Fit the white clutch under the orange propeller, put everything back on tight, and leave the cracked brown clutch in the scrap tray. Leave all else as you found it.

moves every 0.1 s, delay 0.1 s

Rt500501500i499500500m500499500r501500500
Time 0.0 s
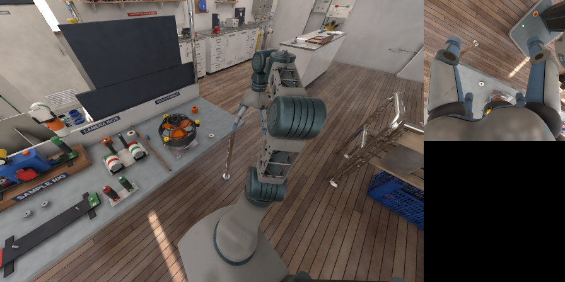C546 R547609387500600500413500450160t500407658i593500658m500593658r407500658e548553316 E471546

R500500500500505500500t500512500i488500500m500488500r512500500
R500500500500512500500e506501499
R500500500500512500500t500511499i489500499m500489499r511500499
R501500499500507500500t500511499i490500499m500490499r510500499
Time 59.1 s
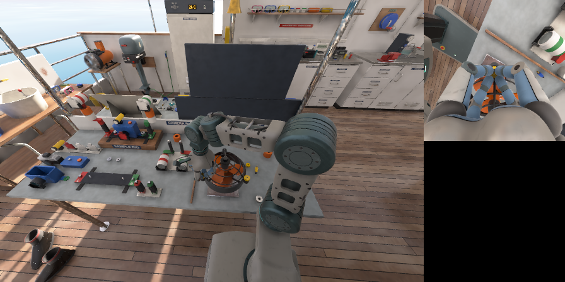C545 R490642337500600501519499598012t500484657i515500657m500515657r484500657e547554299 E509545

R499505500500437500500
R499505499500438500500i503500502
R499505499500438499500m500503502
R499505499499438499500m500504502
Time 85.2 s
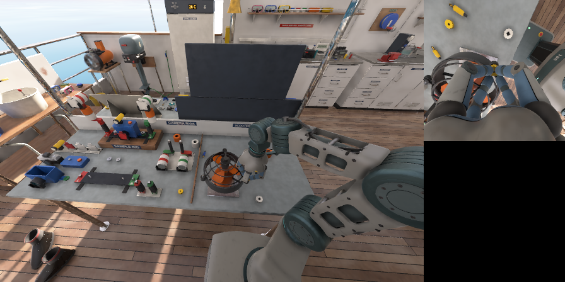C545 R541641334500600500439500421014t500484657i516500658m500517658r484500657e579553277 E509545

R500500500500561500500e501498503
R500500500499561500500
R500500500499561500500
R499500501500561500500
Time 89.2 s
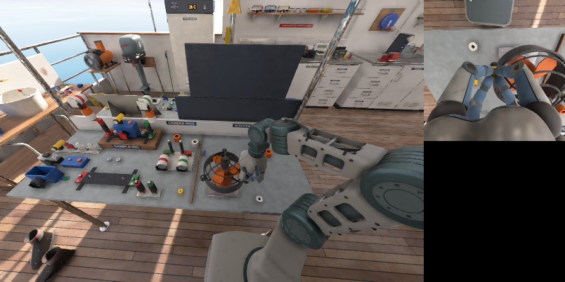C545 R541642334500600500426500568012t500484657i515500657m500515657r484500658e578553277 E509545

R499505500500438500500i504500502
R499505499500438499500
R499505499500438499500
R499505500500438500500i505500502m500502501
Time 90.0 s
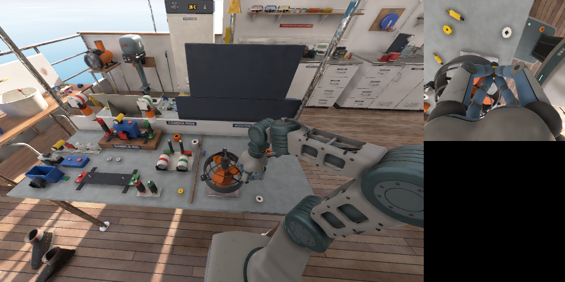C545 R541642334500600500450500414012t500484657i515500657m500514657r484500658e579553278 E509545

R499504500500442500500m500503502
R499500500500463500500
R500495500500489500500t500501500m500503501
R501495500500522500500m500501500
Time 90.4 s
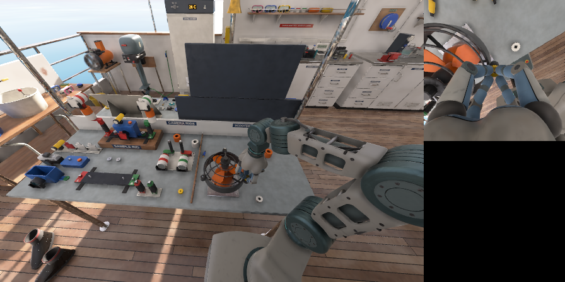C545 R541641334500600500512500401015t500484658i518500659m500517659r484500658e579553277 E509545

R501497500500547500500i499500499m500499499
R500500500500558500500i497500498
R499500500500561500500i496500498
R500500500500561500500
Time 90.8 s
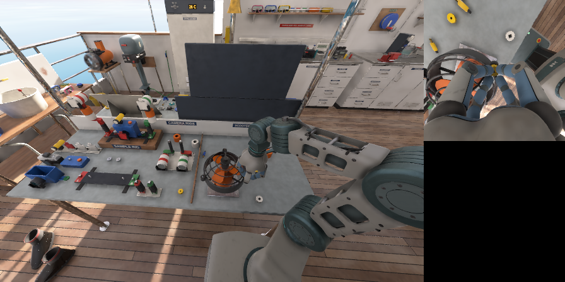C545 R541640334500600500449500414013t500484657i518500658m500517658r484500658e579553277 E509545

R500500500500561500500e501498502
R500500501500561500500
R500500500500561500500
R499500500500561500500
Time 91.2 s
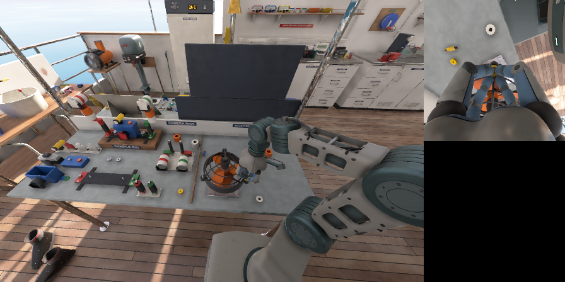C545 R541640334500600500401500486013t500484657i516500658m500517658r484500658e579553277 E509545

R500500500500561500500
R501500500500561500500
R500500500500561500500
R499500500500561500500
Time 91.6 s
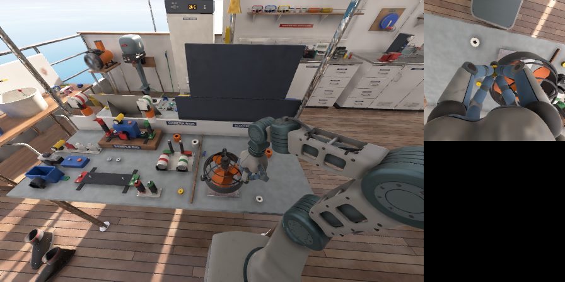C545 R541640334500600500427500569013t500484657i516500658m500517658r484500658e579553277 E509545

R500500500500561500500
R500501500500561500500
R500501500500561500500
R500500500501561500500
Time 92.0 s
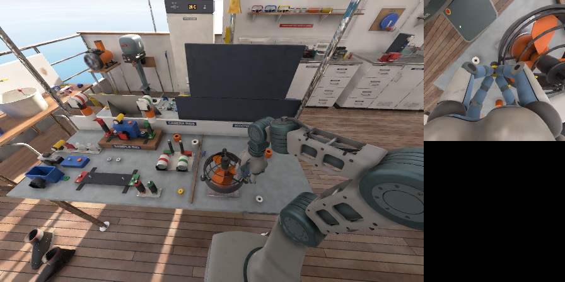C545 R541641334500600500508500600013t500484657i516500658m500517658r484500658e578553277 E509545

R500499500501561500500e501500499
R500500500500561500500
R501500500500561501500
R500500500500561500500
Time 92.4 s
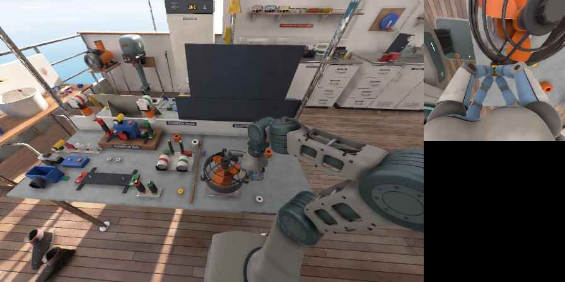C545 R541641334500600500583500556013t500484657i516500658m500517658r484500658e578554276 E509545

R500500500500561500500
R500500500500561500500
R500501500500557500500e499501499
R500505500500536500500
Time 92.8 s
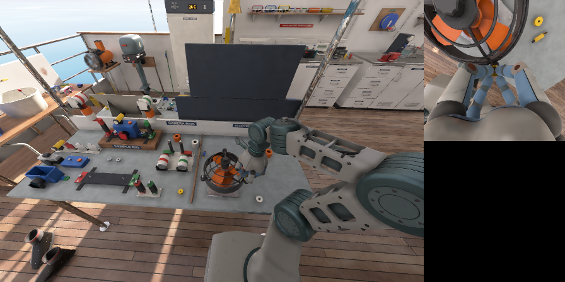C545 R541640334500600500596500471013t500484657i516500658m500517658r484500658e576554275 E509545

R500509500500509500500
R500507500500478500500
R500504499500453500500t500499500
R499504500500440500500
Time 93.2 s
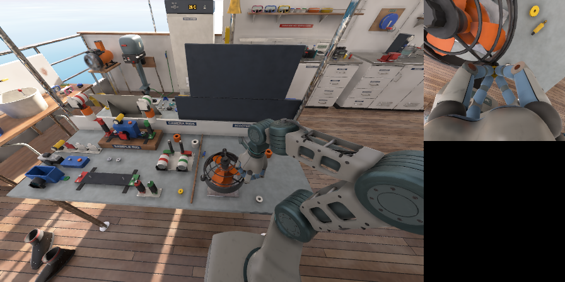C545 R541642334500600500596500472013t500485657i515500657m500517658r484500658e576554276 E509545

R499504500500437500500r500500499
R499504500500437500500i501500501m500499500
R499504500499437500500
R499504500499438500500r501500500
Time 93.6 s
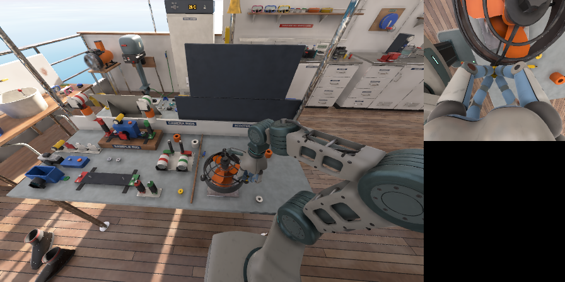C545 R541642334500600501582500557013t500484657i515500657m500516658r483500657e577554276 E509545

R499504499499438500500
R499504499500437500500t500499501
R499504499500437500500i502500502
R499504499500437499500i503500502m500499499
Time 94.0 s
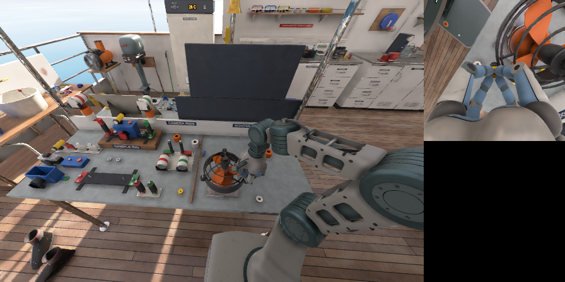C545 R541642334500600501507499600013t500484657i515500657m500516658r483500658e578553277 E509545

R499504500499438499500r502500500
R499504500499438499500
R499504500499437500500i504500502m500499500r502500499
R499504499500437500500r502500499
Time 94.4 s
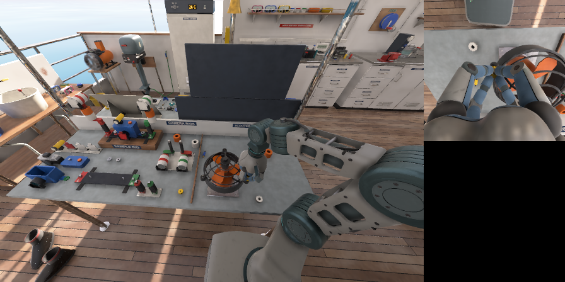C545 R541642334500600500427500568013t500484658i514500657m500516657r483500658e578553277 E509545

R500504499500438500500i505500502
R500504500500438500500r502500499
R500504500500438500500
R500504500500437500500i505500502
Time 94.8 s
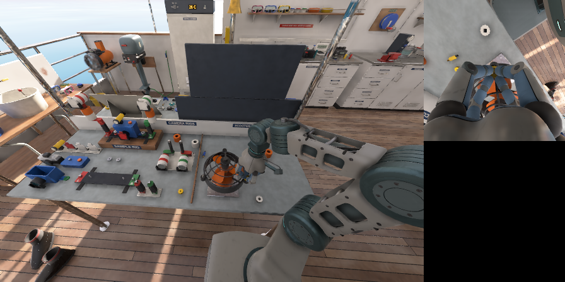C545 R541642334500600500401500486013t500484658i515500657m500516657r484500657e579553278 E509545

R500504499500437500500
R500504500500438500500
R500504500500438500500i506500503
R499504500500438500500r502500500
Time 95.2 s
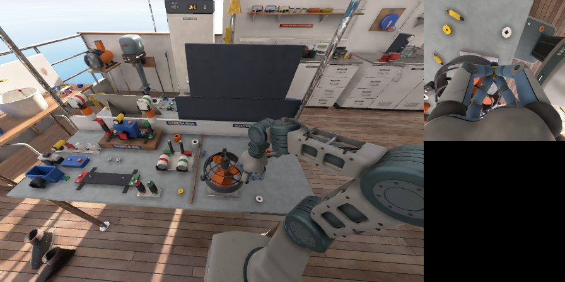C545 R541642334500600500449500414013t500484658i515500657m500515657r484500657e579553278 E509545

R499504500500441500500m500500501
R500504500500462500500
R500504500500485500500t500500499
Rm500501500
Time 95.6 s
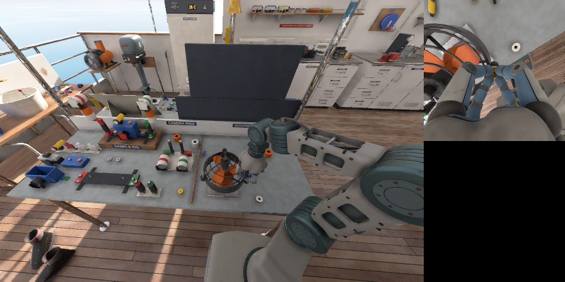C545 R541642334500600500513500401013t500484658i516500657m500515658r485500658e579553278 E509545

Rr501500500
R500503500t500494500i512500502m500507500r494500500
R500499500t500489500i517500501m500513499r488500499
R500495500t500491500i517500501m500513499r487500499
R500495500500501500500t500496500i504500499m500506500r492500500
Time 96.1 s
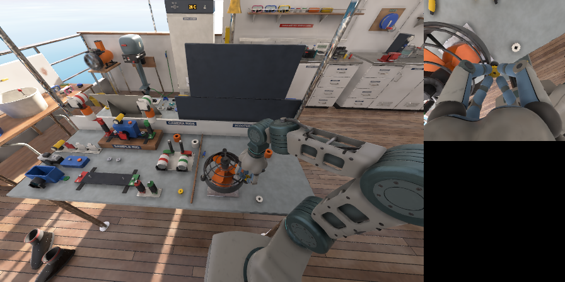C545 R541642334500600500513500401024t500478657i525500659m500521657r480500657e579553278 E509545

R500498499500503500500i496500499m500500501r498500501
R500501500500503500500i494500499r501500501
R500502500500503500500
R501506500m500499500
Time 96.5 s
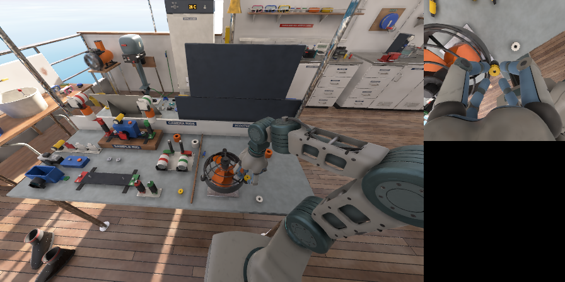C545 R541641334500600500510500401034t500474657i527500658m500526658r473500658e579553277 E509545

R501509500
R500510500
R500508500
hold
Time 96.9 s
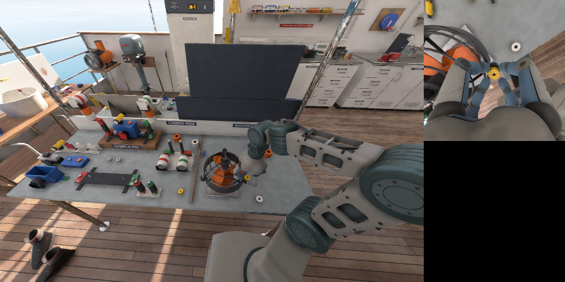C545 R541644334500600500509500400033t500474657i526500658m500526658r474500658e578553278 E509545

R500501500
hold
hold
Rt500511501i488500500m500488500r511500500
hold
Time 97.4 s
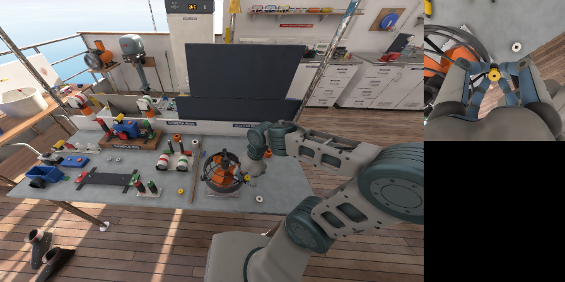C545 R541645334500600500509500400033t500474657i526500658m500526658r475500658e578553279 E509545

Rt500504500i497500499m500497499r503500499
Rt500502496i494500495m500494495r505500496
Rt500506494i488500492m500488492r511500493
Rt500509495i484500492m500485492r515500492
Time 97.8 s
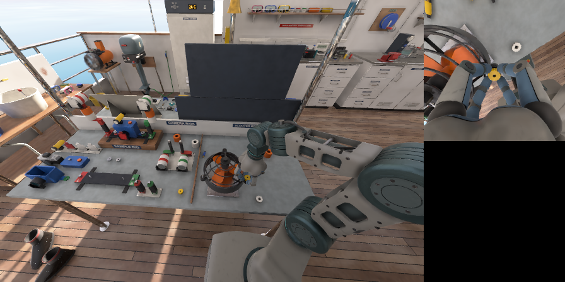C545 R541645334500600500509500400023t500479658i521500658m500520658r479500658e578553278 E509545

Ri485500493r514500493
Rm500487494r513500494
hold
hold
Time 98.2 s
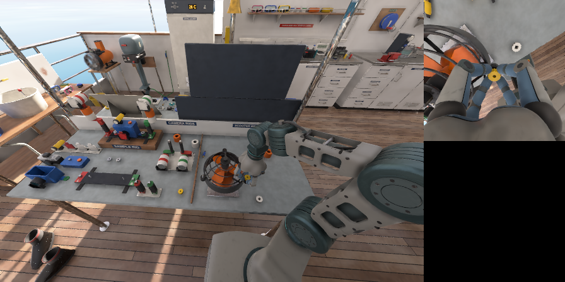C545 R541645334500600500509500400021t500479657i520500657m500519657r481500657e578553279 E509545

R499500500500491500500
R500499500500483500500
R500497500500479500500
R499494500500481500500
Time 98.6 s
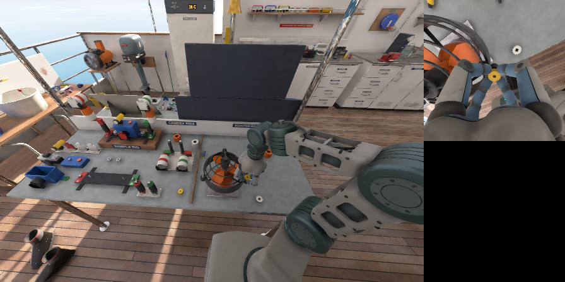C545 R541645334500600500524500403021t500480657i520500657m500519657r481500657e578553279 E509545

R500488500
R501483500500502500500
R507484500500520500500
R514489500500537500500
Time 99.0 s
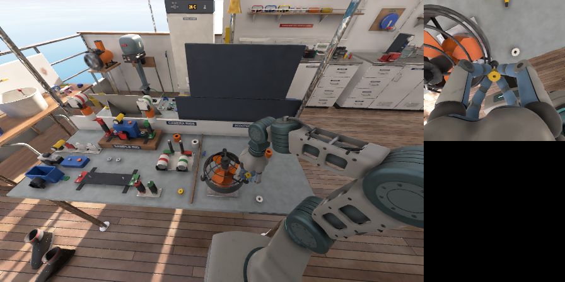C545 R541639334500600500532500405021t500480657i520500657m500519657r481500657e579553277 E509545

R527497499500549500500
R538506499500554500500
R545522499500555500500
R547537499500554500500e503498498
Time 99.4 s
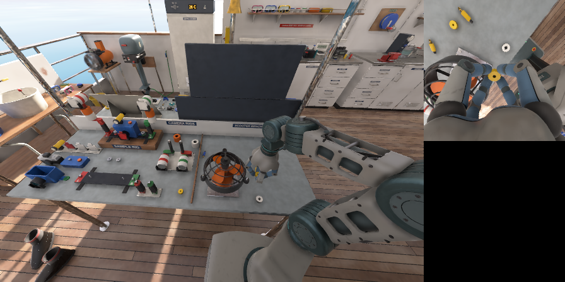C545 R554640334500600500461500408021t500480657i520500657m500519657r481500657e582553272 E509545

R543549499500551500500
R538554498500548499500
R528557499500546499500e501503530
R519557500501543499500e503509535
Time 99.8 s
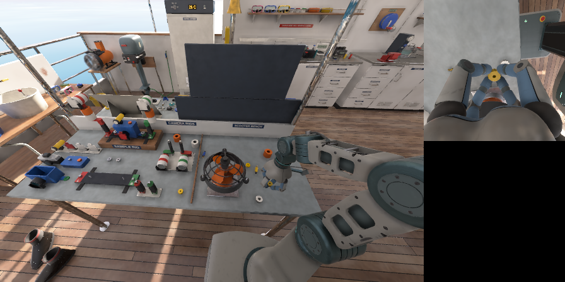C545 R571661333500600499409500458021t500480657i520500657m500519657r481500657e582553275 E509545

R511548499501530500500
R503536500501515500500
R499525501501506500500
R499517500
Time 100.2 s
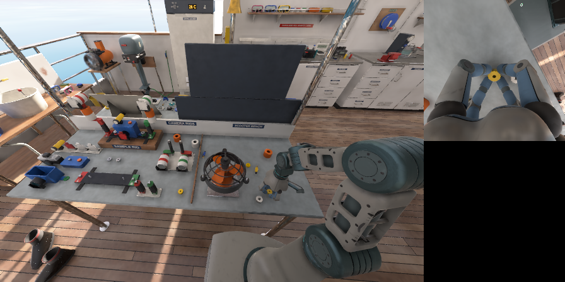C545 R575679333500600499400500495021t500480657i520500657m500519657r481500657e582557289 E509545

R500509500
R500503500
hold
hold
